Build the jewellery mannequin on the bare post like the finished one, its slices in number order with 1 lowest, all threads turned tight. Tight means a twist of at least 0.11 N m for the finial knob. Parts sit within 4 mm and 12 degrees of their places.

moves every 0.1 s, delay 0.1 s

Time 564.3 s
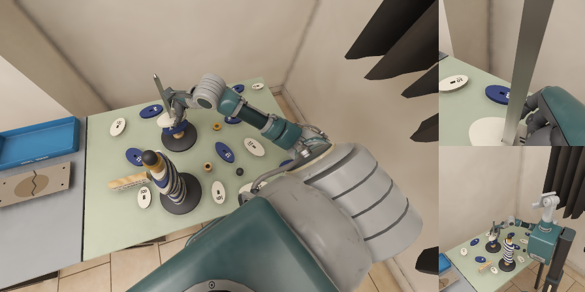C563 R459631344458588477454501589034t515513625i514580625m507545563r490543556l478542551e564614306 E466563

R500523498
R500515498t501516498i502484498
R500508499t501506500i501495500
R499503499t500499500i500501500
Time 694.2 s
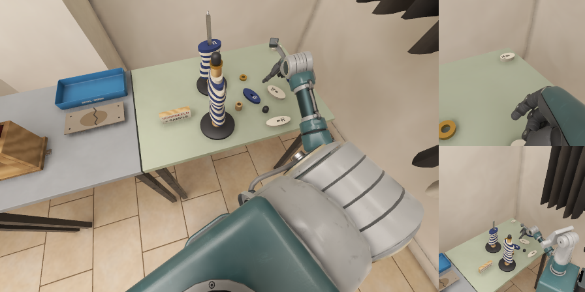C563 R557639405461588529561501580045t515506624i515588626m507543574r490540566l479540559e572618292 E466563

R528530490500514499500
R516526493500509499500
R508519496
R502510498
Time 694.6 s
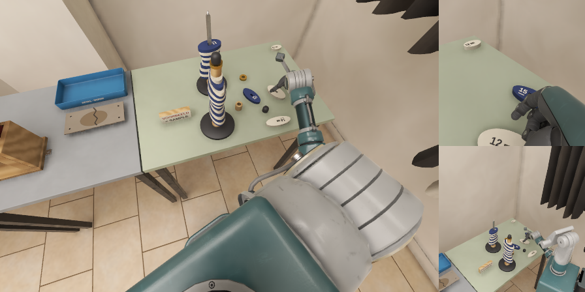C563 R567650402468588535574500568045t515506624i515588626m507543574r490540566l479540559e569622286 E466563

R500503499500500500500
hold
hold
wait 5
R502507500
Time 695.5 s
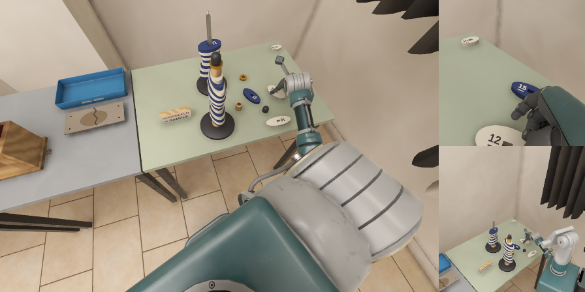C563 R567652402468588535574500568045t515506624i515588626m507543574r490540566l479540559e569623285 E466563

R503515500t500502500i500498500
R503518499t500504500i500496500
R501513499t500504500
R500507499t500504500i500496500
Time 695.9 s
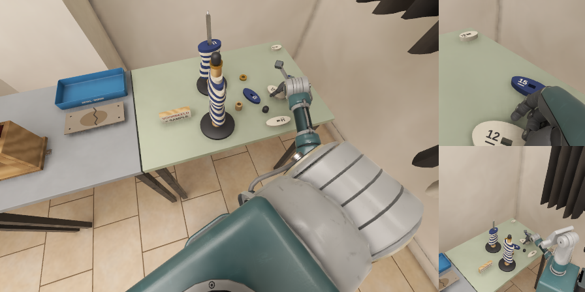C563 R568658402468588535574500568041t515508624i515585626m507543574r490540566l479540559e568623285 E466563

R499503499t500504500i500496500
Rt500504500i500496500
R500500499i500495500
Rt500503500i500495500
hold
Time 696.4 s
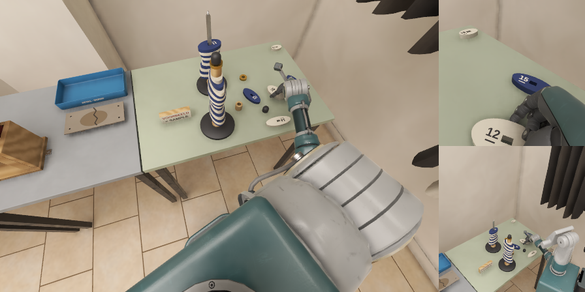C563 R568659402468588535574500568034t515512624i515580626m507543574r490540566l479540559e567624285 E466563

Rt501511499i501490499m500500498r500500498l500500498
Rt502519497i502482497m500500497r500500497
R499497499t502520497i502481497m500500497l501500497
R498486499500499500500t501522496i502479496m500500497r500500497
R496473500500498500500m500500497r500500497l501501498
R490459501500494500500m500500497l500500498
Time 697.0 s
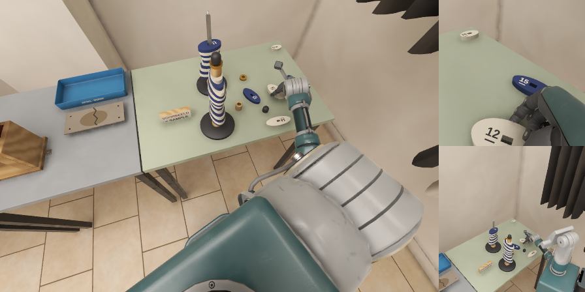C563 R568656402468588535573500568031t515514624i515579626m507543570r490540562l479540556e568624285 E466563

R482451503500490500500m500500497r500500497l500500498e516486513
R475448505500486500500
R471451506500483500500m500500497r500501497l500501498
R467453507500481500500
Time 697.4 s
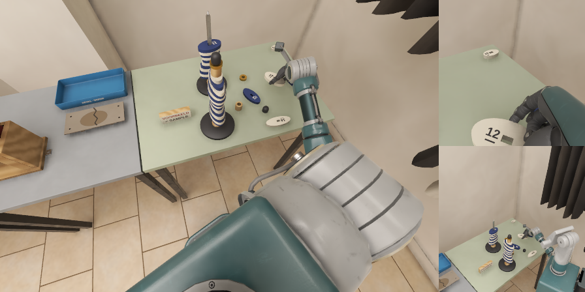C563 R560638404463588529562500578031t515515624i515579626m507543567r490540559l479540554e573619289 E466563

R465453506500480500500m500500497r500501498l500501498
R465453506501480500500
R465453505501480501500
R465453505500480501500m500501499r500501499l500501499
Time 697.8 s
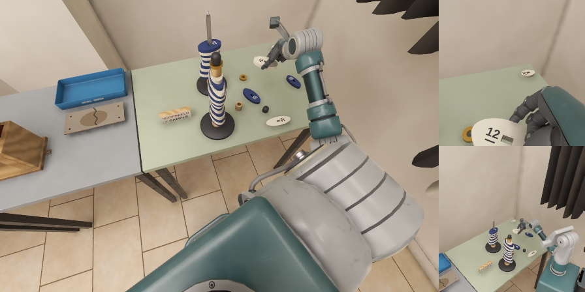C563 R546619406457588518538500592031t515515624i515579626m507543564r490541557l478541552e576611299 E466563

R465453505500480500500
R465453505500480500500
R465453505500481501500m500501499r499501499
R464454505500481501500
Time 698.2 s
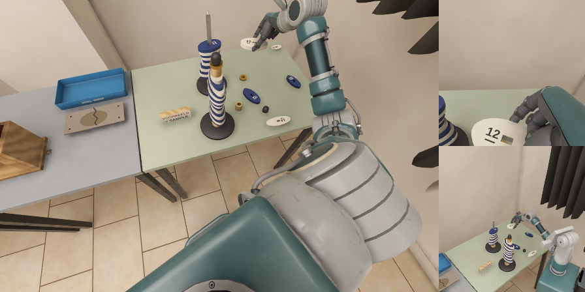C563 R531601408453588505511500599032t515515624i515579626m507544563r490542556l478542551e576601312 E466563

R462456505501481501500
R459459506501481500500
R456462507500481500500
R453466510500482500500
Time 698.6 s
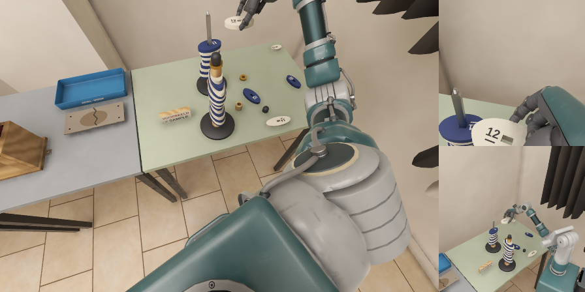C563 R515584411454588492484500599032t515515624i515579626m507545562r489542556l478542551e569590325 E466563

R451471512501482501500
R454481511501484501500
R460490510501486500500
R473502507501491500500
